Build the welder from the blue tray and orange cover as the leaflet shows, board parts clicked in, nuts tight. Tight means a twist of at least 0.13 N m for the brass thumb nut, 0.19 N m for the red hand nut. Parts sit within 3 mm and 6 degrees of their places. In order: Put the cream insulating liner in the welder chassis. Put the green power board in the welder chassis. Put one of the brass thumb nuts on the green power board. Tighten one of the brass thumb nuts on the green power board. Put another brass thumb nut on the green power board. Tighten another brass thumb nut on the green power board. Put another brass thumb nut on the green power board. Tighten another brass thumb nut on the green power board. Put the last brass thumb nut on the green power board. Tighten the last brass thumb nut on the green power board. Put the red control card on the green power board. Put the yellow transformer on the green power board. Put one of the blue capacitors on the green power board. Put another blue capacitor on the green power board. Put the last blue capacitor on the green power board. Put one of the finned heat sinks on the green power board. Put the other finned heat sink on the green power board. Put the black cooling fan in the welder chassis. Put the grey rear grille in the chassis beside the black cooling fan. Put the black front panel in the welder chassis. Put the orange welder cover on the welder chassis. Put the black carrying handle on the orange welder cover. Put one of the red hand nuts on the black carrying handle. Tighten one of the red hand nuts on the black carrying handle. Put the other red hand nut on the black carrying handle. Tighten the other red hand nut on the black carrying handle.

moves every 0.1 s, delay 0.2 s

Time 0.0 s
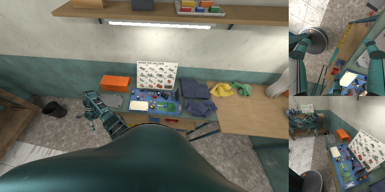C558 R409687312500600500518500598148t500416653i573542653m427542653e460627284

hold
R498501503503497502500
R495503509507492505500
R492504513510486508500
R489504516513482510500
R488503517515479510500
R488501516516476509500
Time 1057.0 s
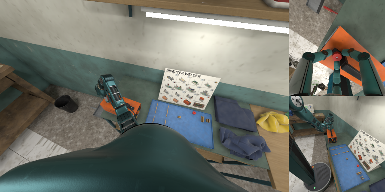C558 R427667348501600500598499479032t500476652i521512652m479512652e475630291

hold
R500500499
Rt500502500i498499500m502499500
R501500499t500504500i496498500m504498500
Rt500505500m504498500
Rt500504500i496498500m504498500
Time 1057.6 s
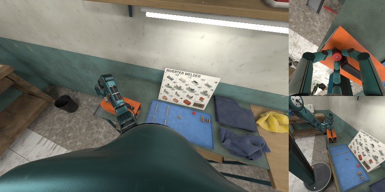C558 R427666348500600500598499479032t500476652i521512652m479512652e475631290

R500500500t500505498i493496497m507496497
Rt500517491i479488487m521488487
Rt500526484i468482476m531482476
hold
R500499500500502500500t500520489i474485482m525485483
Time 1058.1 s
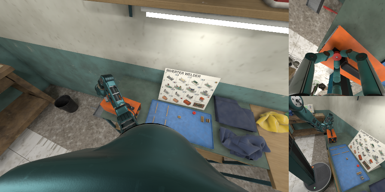C558 R427667348501600500598499479020t500481651i516509651m485509651e475631290

R501498499500509500500t500520489i473484481m526485482
R501498499501517501500
R500499500501521500500t500522487i471483479m527484480
R500498500500521500500t500521488i472484480m527485481
R500498500500513500500t500520489i473484481m526485482
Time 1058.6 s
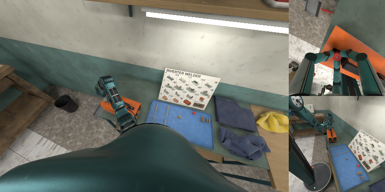C558 R427667348500600500594500466019t500482651i516509651m485509651e476632288

Rt500522487i471483479m527484480
Rt500525485i468481475m531482476
Rt500528483i465480471m534481472
Rt500529481i464479469m535480470
hold
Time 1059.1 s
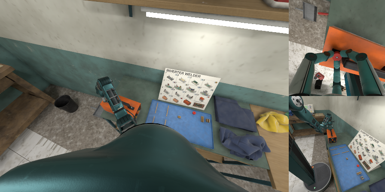C558 R427667348501600500586499448019t500482651i516509651m485509651e475633287

R501498499
R501497499
hold
hold
Rt500515492i479488487m520489488
Rt500500499i499500500m501500500
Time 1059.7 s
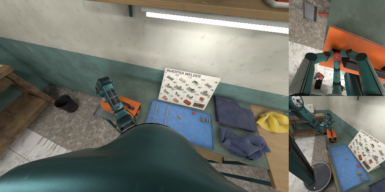C558 R427667348501600500586499448019t500483651i516509651m485509651e475633286

Rt500499500i501500500m499500500
Rt500499500i501501500m499501500
Rt500499499i501501499m499500499
hold
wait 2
Rt500500501i501500500
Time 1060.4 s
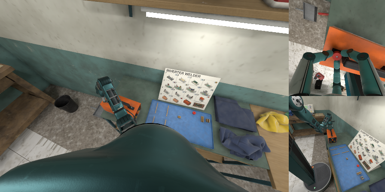C558 R427666348500600500586500448025t500479651i519511651m482510651e475633287

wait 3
R501499499500482500500
R501499500500466500500
R501499501500475501500t500500499
hold
R500500500
hold
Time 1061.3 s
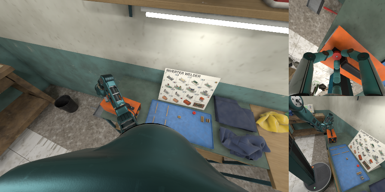C558 R427666348500600500598500478026t500479651i519511651m482510651e475631290

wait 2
R500500500
hold
R500502500
hold
Rt500501500
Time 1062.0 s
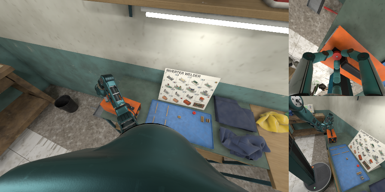C558 R427666348500600500598500479026t500479650i519511651m482510651e475631290

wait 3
R500500501t500498502i500500501m499500501
Rt500501502i498499501m501499501
hold
Rt500504501i497498501m503498501
Rt500504498i495497498m505497498
Rt500513494i484491491m516491491
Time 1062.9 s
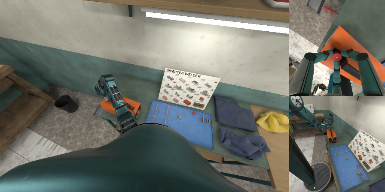C558 R427666348500600500598500479026t500479652i519511652m482510652e475631290

R500500500500501499500t500514492i482489488m519489488
R500500500500509500500t500515492i481489488m519489488
R500499500500517500500t500518490i478487485m523487485
R500499500500521500500t500519490i476486484m525486484
R500499501500521500500t500524486i471483479m529483479
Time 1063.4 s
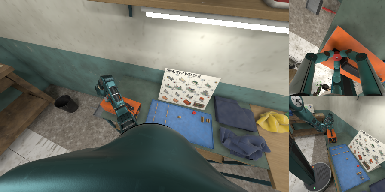C558 R427667348500600500595500470020t500482651i516509651m484509651e475631290

R500499501501513500500t500527483i468481474m532481474
Rt500529481i465480470m535480470
Ri465480471
Rt500529481i465480470
Rt500523487i471484479m528484479
